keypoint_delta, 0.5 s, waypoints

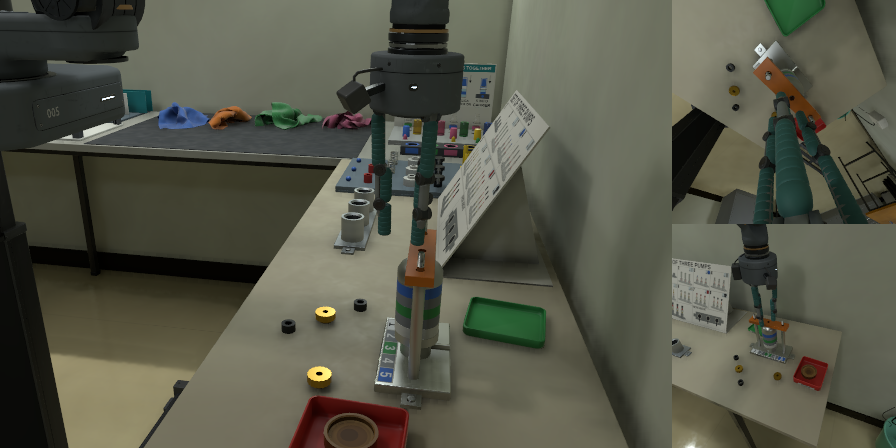R 88 242 635, 0 100 0, 98 0 -18, 38. Base. Camera 429, 0 36 93, 100 -1 0

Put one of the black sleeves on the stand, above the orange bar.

R433562539504500498495500500 B500500500
